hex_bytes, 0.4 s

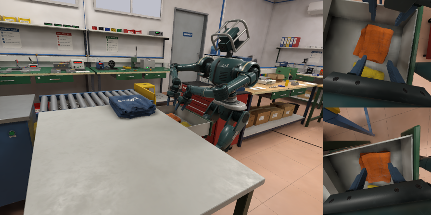R 114 486 1504, -14 99 -3, 85 14 51, 60. L 178 485 1394, -32 90 30, 86 15 49, 58. Base. Camera 1274, 2 33 94, 100 -6 0

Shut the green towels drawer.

8097F27A67E97F37FF74A8107F27AC7E87F77F8792800800800
